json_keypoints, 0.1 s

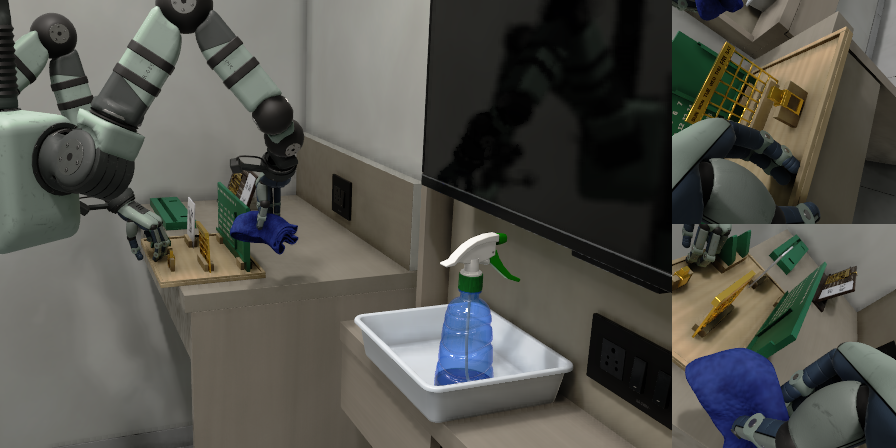R 380 -321 134, -3 3 -100, 68 73 0, 8, tips 26 18 105, 18 42 105, 3 36 105, -10 38 102. L 348 -33 19, 7 -6 -100, -35 93 -8, 25, tips 12 -21 104, 20 -58 105, 5 -58 105, -8 -34 55. Base. Camera -757 -1220 507, 81 53 -25, 55 -84 2
{"right": {"points": [383.6, -324.3, 254.2, 370.6, -331.0, 134.2, 389.8, -310.5, 134.3], "thumb": [25.6, 18.5, 104.9], "index": [17.5, 41.9, 105.4], "middle": [2.9, 36.4, 104.5], "ring": [-10.4, 38.0, 101.9]}, "left": {"points": [340.0, -26.1, 138.5, 340.0, -11.9, 17.2, 355.9, -53.7, 20.6], "thumb": [12.4, -20.7, 104.1], "index": [19.6, -58.0, 105.4], "middle": [5.2, -58.4, 105.2], "ring": [-8.4, -33.6, 55.5]}, "base": [0.0, 0.0, 0.000]}

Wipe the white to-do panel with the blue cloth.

{"right": {"points": [371.5, -325.8, 238.2, 362.5, -330.3, 118.2, 376.4, -315.5, 118.3], "thumb": [14.9, 43.0, 97.8], "index": [15.6, 27.3, 99.1], "middle": [4.2, 32.4, 101.5], "ring": [-10.3, 38.2, 101.8]}, "left": {"points": [339.1, -26.1, 135.1, 338.8, -10.7, 14.0, 354.5, -52.5, 16.9], "thumb": [12.4, -20.6, 104.1], "index": [19.8, -57.2, 105.6], "middle": [5.3, -57.6, 105.6], "ring": [-8.4, -33.6, 54.7]}, "base": [0.0, 0.3, 0.000]}
